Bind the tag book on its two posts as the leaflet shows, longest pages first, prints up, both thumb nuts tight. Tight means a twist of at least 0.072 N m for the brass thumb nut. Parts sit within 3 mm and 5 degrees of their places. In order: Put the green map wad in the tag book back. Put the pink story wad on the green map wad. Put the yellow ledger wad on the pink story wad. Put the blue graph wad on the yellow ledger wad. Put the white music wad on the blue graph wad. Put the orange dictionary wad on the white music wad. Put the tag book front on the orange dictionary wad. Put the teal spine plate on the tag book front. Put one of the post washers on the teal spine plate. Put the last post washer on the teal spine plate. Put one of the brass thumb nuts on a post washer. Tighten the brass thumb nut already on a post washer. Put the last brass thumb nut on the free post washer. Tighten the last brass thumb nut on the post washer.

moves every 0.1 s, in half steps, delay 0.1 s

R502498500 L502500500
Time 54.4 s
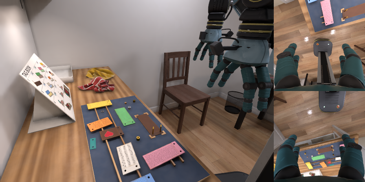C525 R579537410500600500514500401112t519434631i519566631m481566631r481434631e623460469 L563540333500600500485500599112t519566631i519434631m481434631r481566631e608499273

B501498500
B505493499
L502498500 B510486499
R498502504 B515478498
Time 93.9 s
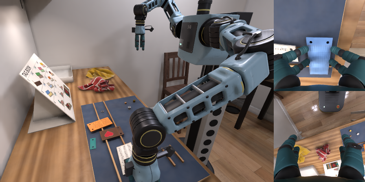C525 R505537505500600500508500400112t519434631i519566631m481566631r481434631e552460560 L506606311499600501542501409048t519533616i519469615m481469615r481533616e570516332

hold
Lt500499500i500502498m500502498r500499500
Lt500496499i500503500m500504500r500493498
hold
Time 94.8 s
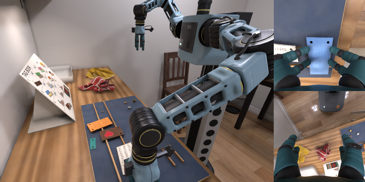C525 R505537505500600500508500400112t519434631i519566631m481566631r481434631e552460560 L506606311500600500542500409042t519530615i519471614m481471614r481529615e570516332

Lt500496499i500508497m500508497r500492498
L504500500
L504490500t500494499i500510497m500510497r500491498
L504470506502504500500t500494498i500511496m500511496r500490497
L505444516502510500500t500493498m500512496r500489496
L509436540500524500500t500492497i500512495m500512495r500487495
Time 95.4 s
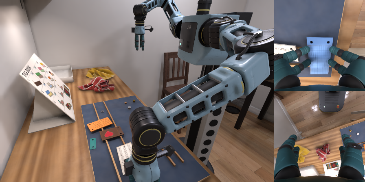C525 R504537504500600500508500400112t519434631i519566631m481566631r481434631e552460560 L506604312500600500541500409042t519530615i519472614m481472614r481530615e573514332

L514446568500542500500
L519466599500562500500t500491496i500514494m500514494r500485494
L524482625500580500500
L525492641500592500500t500490496i500515494m500515494r500484494
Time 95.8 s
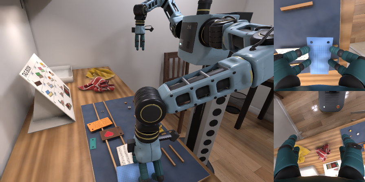C525 R505537505500600500508500400112t519434631i519566631m481566631r481434631e552460560 L508596323500600500516500401042t519530615i519472614m481472614r481530615e580512331

L529498651502596500500t500489496i500516493m500516493r500483493
L529498653502598500500
L531498655502598500500t500488495i500518492m500518492r500481492
L531498653502598498500
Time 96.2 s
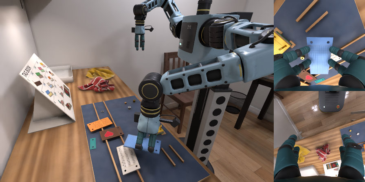C525 R505537505500600500508500400112t519434631i519566631m481566631r481434631e552460560 L513595348499600500462499408042t519530615i519472614m481472614r481530615e581511331

L529498651502598498500t500487495i500519491m500519491r500480491
L528502637502588500500
L522504615502574500500
L517506583502554500500e460510507
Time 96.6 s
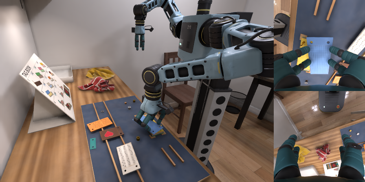C525 R505537505500600500508500400112t519434631i519566631m481566631r481434631e552460560 L517596372500600500419500441042t519530615i519472614m481472614r481530615e575514331

L512504550502532500500
L507502526500516500500
hold
hold
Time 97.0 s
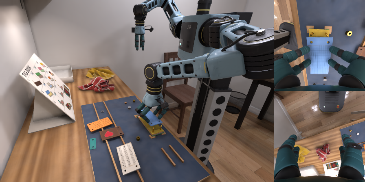C525 R505537505500600500508500400112t519434631i519566631m481566631r481434631e552460560 L519596381500600500409500458042t519530615i519472614m481472614r481530615e571515332

L502498500502500500500
L502498500
hold
L502500502500500500500
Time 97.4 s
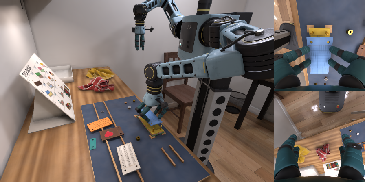C525 R505537505500600500508500400112t519434631i519566631m481566631r481434631e552460560 L519596381500600501409500458042t519530615i519472614m481472614r481530615e571515332

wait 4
L502498500
hold
hold
L504500494
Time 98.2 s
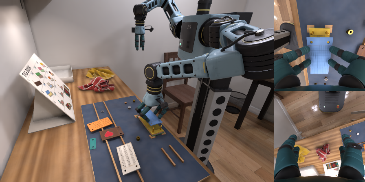C525 R505537505500600500508500400112t519434631i519566631m481566631r481434631e552460560 L519596381500600500409500458042t519530615i519472614m481472614r481530615e571515332

L508500486500500502500
L513502480t500487494r500479490
L513502480
L510504486500500502500
